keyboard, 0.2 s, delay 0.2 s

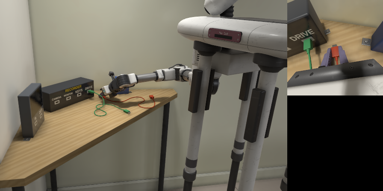R -228 543 1519, -59 59 55, 69 1 73, 22. Base. Camera 559, 1 33 94, 100 -4 0

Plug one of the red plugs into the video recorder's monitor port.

> a1 r18 s4 x22
